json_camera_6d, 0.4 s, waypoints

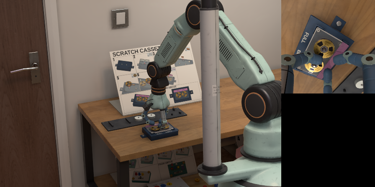R 71 134 1963, -1 92 39, -40 -36 84, 24, tips 0 -20 132, 18 9 131, -17 9 131. Camera 879, -2 -93 -37
{"arm": {"position": [0.071, 0.134, 1.963], "rotation": [-0.915, 0.152, -0.373, -0.403, -0.359, 0.842], "gripper": 0.024, "thumb": [0.000, -0.020, 0.132], "index": [0.018, 0.009, 0.131], "middle": [-0.017, 0.009, 0.131]}}

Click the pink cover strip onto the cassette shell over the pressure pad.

{"arm": {"position": [0.072, 0.137, 1.962], "rotation": [-0.915, 0.152, -0.374, -0.403, -0.348, 0.847], "gripper": 0.067, "thumb": [0.000, -0.037, 0.139], "index": [0.040, 0.025, 0.142], "middle": [-0.039, 0.025, 0.143]}}
